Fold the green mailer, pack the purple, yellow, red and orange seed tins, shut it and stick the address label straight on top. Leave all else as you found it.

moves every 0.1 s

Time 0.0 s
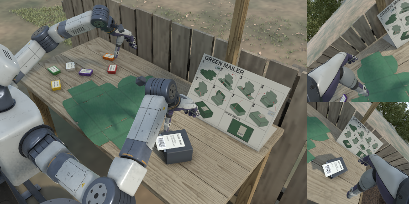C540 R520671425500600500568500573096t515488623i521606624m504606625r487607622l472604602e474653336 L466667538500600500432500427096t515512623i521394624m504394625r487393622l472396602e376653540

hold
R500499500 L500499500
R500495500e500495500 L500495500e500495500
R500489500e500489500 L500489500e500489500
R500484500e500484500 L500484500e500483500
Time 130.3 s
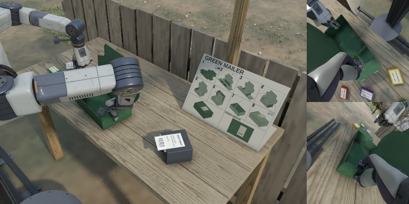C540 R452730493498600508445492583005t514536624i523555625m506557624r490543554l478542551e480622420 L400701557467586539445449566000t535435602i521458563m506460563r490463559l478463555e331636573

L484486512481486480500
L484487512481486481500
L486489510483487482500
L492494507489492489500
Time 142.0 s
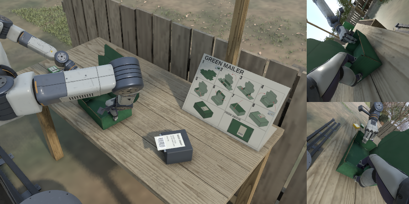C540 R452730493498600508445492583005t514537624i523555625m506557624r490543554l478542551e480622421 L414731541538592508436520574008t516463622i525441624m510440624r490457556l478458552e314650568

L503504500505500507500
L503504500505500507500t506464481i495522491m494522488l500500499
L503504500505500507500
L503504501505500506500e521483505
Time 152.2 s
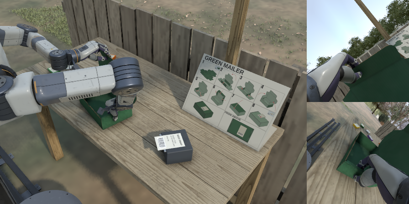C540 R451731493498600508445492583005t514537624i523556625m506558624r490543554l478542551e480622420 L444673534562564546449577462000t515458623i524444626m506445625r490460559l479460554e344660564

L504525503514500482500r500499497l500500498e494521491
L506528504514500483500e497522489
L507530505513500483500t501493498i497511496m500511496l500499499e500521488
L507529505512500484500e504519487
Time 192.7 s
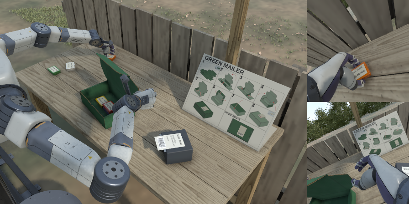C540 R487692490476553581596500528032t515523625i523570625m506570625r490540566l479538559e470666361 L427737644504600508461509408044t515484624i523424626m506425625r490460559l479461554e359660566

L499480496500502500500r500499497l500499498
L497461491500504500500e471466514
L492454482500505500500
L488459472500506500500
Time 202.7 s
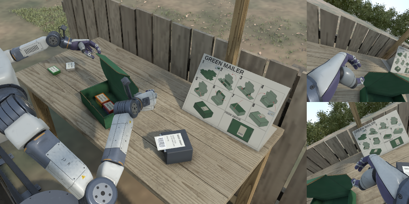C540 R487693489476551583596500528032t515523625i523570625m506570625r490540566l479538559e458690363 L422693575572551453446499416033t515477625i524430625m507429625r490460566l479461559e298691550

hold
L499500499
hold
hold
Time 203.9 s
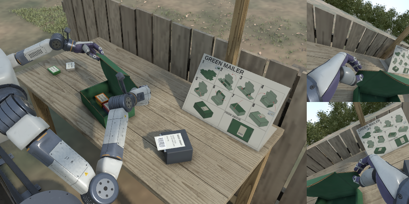C540 R481693498476551583596500528012t515534625i523562625m506560625r490540566l479538559e457697373 L429693567573551454446500416013t515467625i524438625m507440625r490460566l479461559e304696549

R495500507t500505500i500495500m500495500 L506500493t500495500i500504500m500505500
Rt500506500i500495500m500495500 L502500498t500495500i500505500m500506500
Rt500502500i500495500m500497500 Lt500495500i500505500m500506500
Rt500500499i500495500m500500499 Lt500500499i500505500m500501500
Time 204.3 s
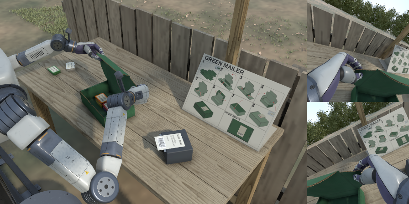C540 R480693499476551583596500528003t515538625i523556625m507556626r490540566l479538559e457698375 L430693565573551454446500416003t515463625i524443625m507445626r490460566l479461559e306697548

Ri500495500 Lt500500499i500505500
Rt500506499i500499500m500497499 Li500505500
Rt501510498i500499499m500494499r500500498l500501499 L500501500t500493499i499501499m499505498
Rt501514496i499497498m499493498r500500497l501501498 Lt501488497i499501498m499507497r500500497l500499498
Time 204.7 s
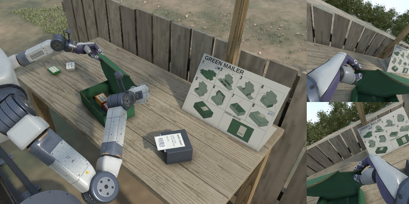C540 R480693499476551583596500528001t515539625i524553626m507556626r490540566l479539559e457698375 L430693565573551454446500416001t515463624i524448626m507445626r490460566l479461559e306697548

Rt501514495i499495497m499492496l501501497 Lt501485496i499502498m499508497l501500497
Rr500500497 L500501500t501487496r500500497
Ri499495498r500500497l500500498 Li499504498m499509496r500500497l501499497
Rr500500497l500500498 Lt501489496r500500497l501500497
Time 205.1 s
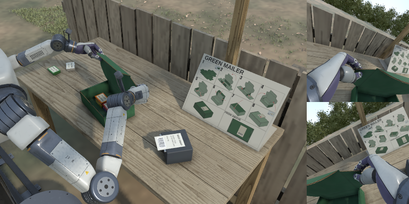C540 R480693500476551583596500528000t515541624i524553625m506556626r490540562l479540556e457698375 L430693565573551454446500416000t515460624i523447625m506445626r490460563l479461556e306698548

R496501497500503500500r500500497l500500498 L497502496499497499500
R488502493501508501500 L491503490499493498500i499504499r500500497l500500498
R481503491502511501500t502512496r500501497l500501498 L487504484499489498500
R478504492502512501500 L487505481499487499500
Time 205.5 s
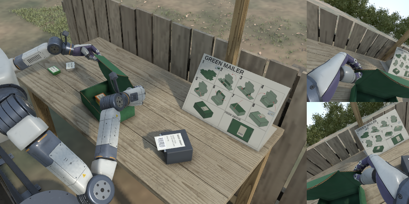C540 R476693497483549585598500519000t514541624i524553625m506556626r490540559l479540554e452703375 L427693562578549460454501411000t515460624i523448624m506445626r490460559l479461553e303702543

R477505495502513501500 L490506479498487499500t501489496r500499498l500499498
R476505498503513501500m499490496r500501498l500501498 L493506477498488498500
R475506502503512500500 L495507476498489497500
R475506505502511500500e470523520 L498507476499489498500r499499499l500499499
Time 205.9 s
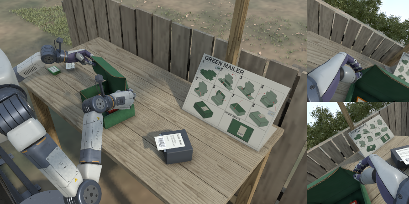C540 R467695495500546589600500500000t515541625i524554625m506554625r490541557l478541551e439714380 L423695554585546474471500404000t515460624i523447625m506447625r491459557l479460551e303713527

R481505506501508501500m500494498r499501499 L500506482499491499500m500506497
R490503505501503501500 L502504490t499488496i499504499
Lm500507497r500499499l500499500
hold
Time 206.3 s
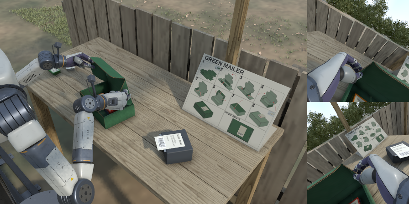C540 R464696495508545589600500491000t516540625i524555625m507555625r490542556l478541551e433718383 L422695551588545482480501402000t516461624i523445626m506446625r490458556l478458551e305718519

hold
R503500503499495501500t500506498i499497499m500497499 L503501503499505501500t499494498i500503499m500504499
R510498501498491501500t500499500i500499500m500499500 L502499510500508502500t500501500i500501500m500501500r500501500l500501500
R515497500497489500500t500498500i500502500m500502500 L500498515500509503500t500502500i500498500m500498500e487478534
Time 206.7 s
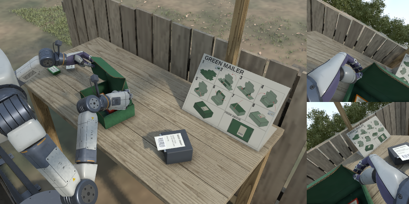C540 R466695495501546589600500499001t516539625i524555625m507555625r490542556l478541551e437716381 L422695553585546477474500404001t516462625i524445626m507446626r490458556l478458551e304715524

R517497497497489500500t500496500i500505500m500505500 L497497517500509503500t500504500i500495500m500495500
R518497490498490500500t500489500i501512500m500511500r500499502l500499501 L492497521500508502500t500510500i501488500m500488500r500501502l500500501
R519497483499491500500t500478500i500521500m500521499r501497503l501497503 L488497522501508501500t499521500i500480500m500476498r500501504l501502503
R519498481498490498500t499476499i500522500m499526499r500499506l501498505 L487497522503510501500t499523500i500477500m499475499l501502505
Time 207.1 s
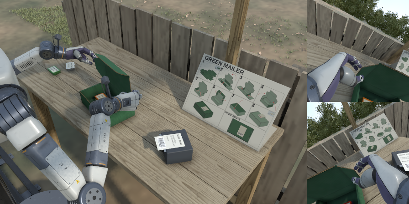C540 R473694490489549586599500513032t516524625i524571626m507571625r490540558l478539553e446706371 L418694562580549467462500408032t515476625i524430626m507428625r490460559l478460553e296704536

R519498484498487496500m500517500r500499504 L490497522505513501500m500483500r500500506l501501503
R517497493498482492500r500500503e527456471 L497497518508519500500m500494501r500500505l500500502
R514496502499477488500t500497500r500500502l500501503 L504496514511523498500r500500504l500500502
R512496507499475486500m500499500r500500502 L508496511513523498500m500501500
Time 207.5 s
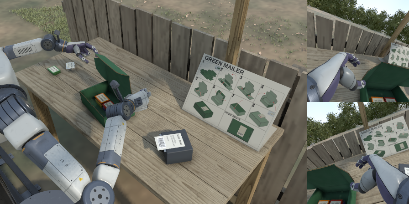C540 R479693488472554579591487540056t515511624i524582625m507583625r490540563l478540557e457689359 L417693568569554453437512423056t515488624i524418625m506417626r490460564l478461556e289684550

R509496508499476487500r500500502l500500503 L510496509514522498500r500500502
R507496508499479488500r500500502 L511496505512521498500l501500502
R507496508499481489500r500500502 L511496502511520497500
R507497509499482489500r500500502 L511496501511519498500
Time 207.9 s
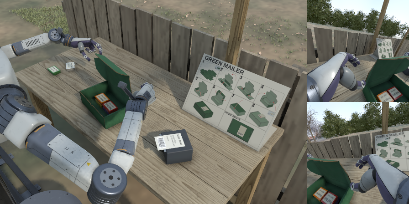C540 R482691491460561568571474566056t515511624i524582625m507582625r490540565l478539559e467672361 L421692570556561444419526448056t515488624i524418625m506418625r490460566l479461558e298685555

R505497512499482489500 L512496501511519498500l500500501
R503497515499480488500 L515496500512520498500l500500501
R501496520499477487500 L520497497513522498500
R500495524499476486500 L524496495513523498500
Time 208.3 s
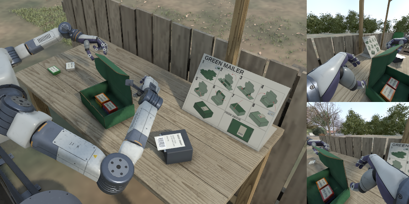C540 R483690497453570553542465584056t515511624i524582625m507582625r490540566l478539559e472673371 L428690569539570441408535481056t515488624i524418625m506418625r490460566l479461559e315688558

R499495527500476486500 L525496494514523498500
R499496526500477487500 L524496493514523498500
R498497517499485491500 L516497495509515498500
L507498498503506499500
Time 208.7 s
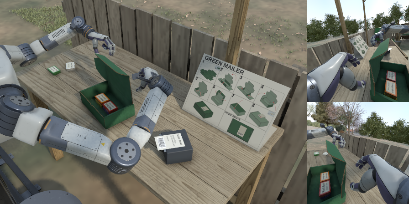C540 R483689506452578539513462592056t515511624i524582625m507582625r490540566l478539559e475676390 L436689567526578443409539511056t515488624i524418625m506418625r490460566l479461559e334686561

R499499499500499499500
hold
hold
R501501501
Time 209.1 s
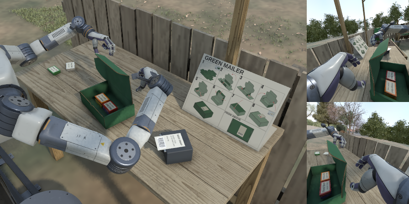C540 R483689505452578539512462591056t515511624i524582625m507582625r490540566l478539559e475676390 L436689567526578443409539511056t515488624i524418625m506418625r490460566l479461559e335686561

hold
R496500500 L499500496
R487501499500501499500 L498501487
R480502499 L497502480501501500500
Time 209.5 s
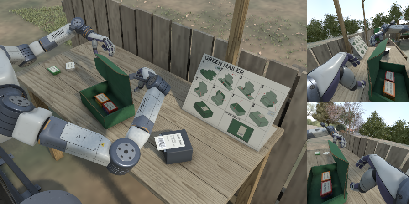C540 R480689505453579540513462591056t515511624i524582625m507582625r490540566l478539559e475676389 L435690564526578444409539512056t515488624i524418625m506418625r490460566l479461559e333686561

R477502499 L496502478
R478502501501500500500e499499492 L497501478500500499500
R478502503501500499500 L498502478500500499500
R478502505501500499500 L499503478501500498500
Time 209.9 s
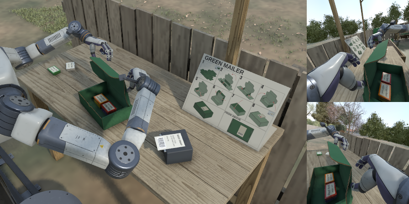C540 R472690506454579541513461591056t514511624i524582625m507582625r490540566l478539559e475676386 L434690556526579444409539512056t514489624i524418625m506418625r490460566l479461559e329689559

R478503507502500498500 L500503477502500498500t502500500
R479506504504500496500 L498505478503500496500
R479510498506500492500t502500500 L493510481506500492500
R483510494506500492500 L491510486506500491500
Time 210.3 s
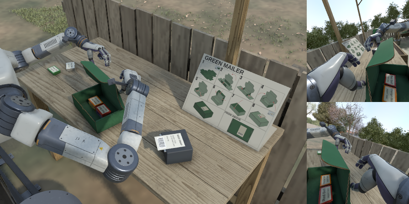C540 R462693507460580545509454588056t514511624i524582625m507582625r490540566l478539559e473678384 L433693546533580450413546516056t514489624i524418625m506418625r490460566l479461559e323693556

R491505495504500496500 L494505492t503500500
Rt503501500
L501502500
hold
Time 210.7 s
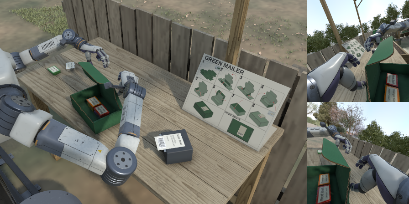C540 R461694506462580547508452587057t515510624i524582625m507582625r490540566l478539559e473679382 L432694545535580451414548516057t515490624i524418625m506418625r490460566l479461559e321694555

R503500499t503503500 L499501503
R509499494500501501500t502503501 L497499511499500501500t503498500
R515498489499501501500 L494498518
R518498485499501502500t499500500 L492497521498500502500t499500500
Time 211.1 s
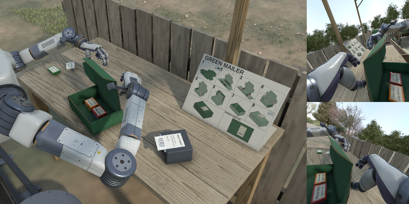C540 R465693503461580547509453588055t517513625i524582625m507582625r490540566l478539559e472678380 L430693550534580450413547516055t517488624i524418625m506418625r490460566l479461559e321693556

R516497481498501502500t499499500 L487498520498501503500
R513497476497500503500 L481496519498501503500
R507496473497500503500t499499500 L477496514498500503500t499500500
R500496475498500503500e497489477 L477497506498500503500e480491503
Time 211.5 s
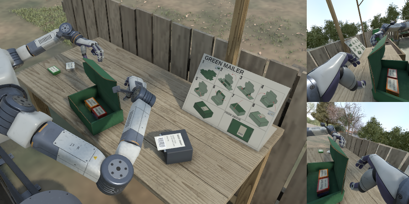C540 R469692493459579544512456589056t516512625i524582625m507582625r490540566l478539559e471676372 L422692557530579447411544515056t515489624i524418625m506418625r490460566l479461559e317690557

R495497482499500503500 L482497499498500502500
R496499491 L491498498499500501500
L498500500
hold
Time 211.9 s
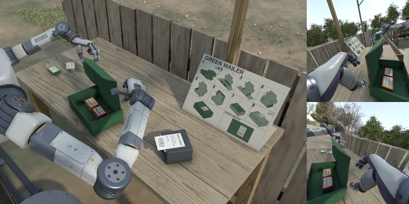C540 R468692489457579544513457589056t515511625i524582625m507582625r490540566l478539559e470674367 L418691557529579446411543514056t515488624i524418625m506418625r490460566l479461559e312688558

hold
hold
hold
R500499500
L500500500
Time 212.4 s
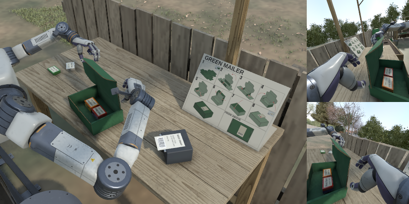C540 R468691489457579544513457589056t515511625i524582625m507582625r490540566l478539559e470674367 L418691557529579446411543514056t515488624i524418625m506418625r490460566l479461559e312688558

hold
hold
R500500500498505505500t500489500i500511500m500511500 L499500500496495503500t500511500i500490500m500489500
R501501501497509510500t500488500i500512500m500512500 L499501500491490505500t500512500i500488500m500488500
R500502502497511512500 L500501500489487506500
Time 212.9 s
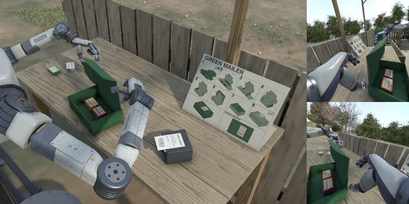C540 R468691489454577545521460589072t515504625i524590626m507590626r490540566l478539559e470673366 L418691557530577443408540505071t515496625i524410626m506410626r490460566l479461559e310688557

R499502502496511511500i500504500 L501501498490488506500
R497501504497508507500 L503501495494492504500
R494500507499504503500 L504501492497496502500
R491501508500501501500 L504501490
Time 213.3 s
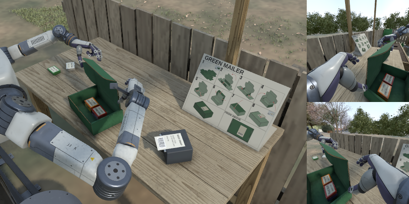C540 R467692491451573548536467587080t515499625i524594625m507594625r490540566l478539559e471671366 L419692555533573440406534490080t515500624i524406625m506406625r490460566l479461559e307687557

R489501507 L504501489
R489501507t500501500 L504501487
R489501508t500502500 L505501486
R489501510 L507502486
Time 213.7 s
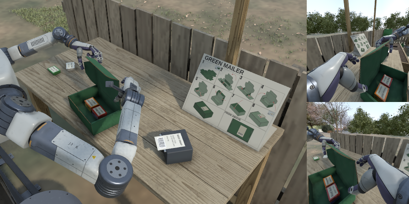C540 R462692494451573548536467587081t515499624i524594625m507594625r490540566l478539559e471672369 L421692549532573440406534490080t515501624i524406625m506406625r490460566l479461559e307688556

R490501511 L508501488
R491501511 L509500489500499500500
R491500512 L509500489
R492499512 L510500489
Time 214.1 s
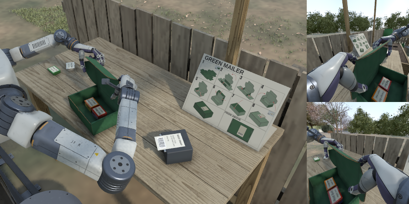C540 R458692499451573548536467587080t515500624i524594625m507594625r490540566l478539559e472674373 L424692544533573440406533489080t515501624i524406625m506406625r490460566l479461559e309689556

R494500513 L511500490
R495500513 L512500491
R495500513 L511499492
R497500508 L507500495
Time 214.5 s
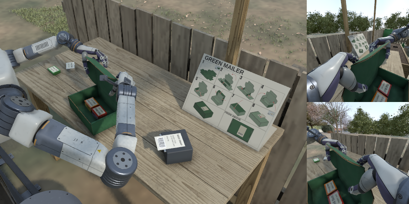C540 R456692505451573548536467587080t515500624i524594625m507594625r490540566l478539559e473675379 L429692540533573440406533489080t515501624i524406625m506406625r490460566l479461559e313691556

hold
R500500500 L500500500
hold
R500500499500501501500t500505500i500495500m500495500 Lt500494500i500505500m500505500
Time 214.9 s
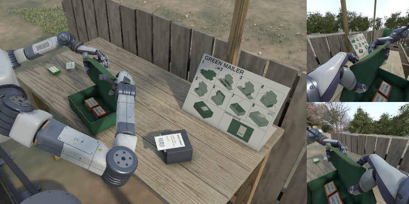C540 R455692506451573548536467587080t515500624i524594625m507594625r490540566l478539559e474676379 L430692540533573440406533489080t515501624i524406625m506406625r490460566l479461559e314691556

R502500495500505503500e499497492 L496500503497495501500
R504501491499510506500t500505500m500495500 L492501505494490502500t500494500m500505500
R503501488499512507500t500505500i500495500m500495500 L489501506493488503500t500495500i500505500m500505500
R503501488499513507500t500505500i500495500m500495500 L490500505493487503500t500495500m500505500
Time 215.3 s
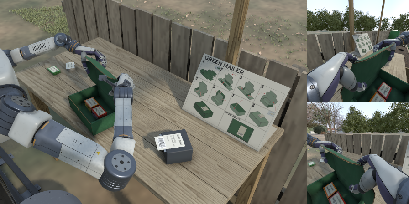C540 R456692503452570553548470583069t515505624i524589625m507588625r490540566l478539559e472675375 L427692541538570439408530476068t515494624i524411625m506412625r490460566l479461559e308690556

R504501489499513507500t500505500i500495500m500495500 L491501506494487503500t500495500i500505500m500505500
R504501489499513507500t500504500i500495500m500495500 L491501507494488503500t500495500i500505500m500505500e479488500
R504501489499513507500t500504500i500495500m500495500 L490501507493488503500t500495500i500505500m500505500
R503501489499513508500t500504500i500495500m500495500 L490501506493487503500t500496500i500505500m500505500
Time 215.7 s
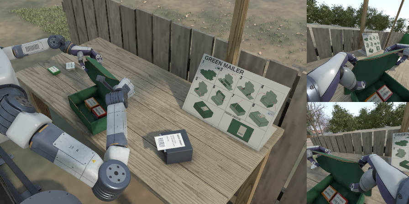C540 R458693498456566561566477572057t515511624i524582625m506582625r490540566l478539559e468680369 L423692544546566440413522457055t515488624i524418625m506418625r490460566l479461559e299685555

R503501489499513508500t500504500i500495500m500495500 L490501505493487503500t500496500i500505500m500505500
R504501489499513507500t500504500i500495500m500495500 L491501506493487503500t500496500i500505500m500505500
R505501489499513507500t500504500i500495500m500495500 L491502506494488503500t500496500i500505500m500505500
R504501489499513507500t500504500i500495500m500495500 L491501506494488503500t500496500i500505500m500505500
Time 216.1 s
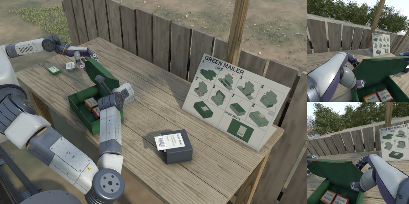C540 R460693493462562568581486558046t515515624i524576626m506576625r490540566l478539559e463684365 L420693547555562444422514439045t515484624i524424626m506424625r490460566l479461559e293681554

R503501489499513507500t500504500i500495500m500495500 L490501506493487503500t500496500i500505500m500505500
R503501490499512507500t500504500i500494500m500495500 L490501506493487503500t500496500i500505500m500505500
R503501490499512507500t500504500i500495500m500495500 L490501505493487503500t500496500i500505500m500505500
R503501490499512507500t500504500i500494500m500495500e495504497 L491501505494488503500t500496500i500505500m500505500
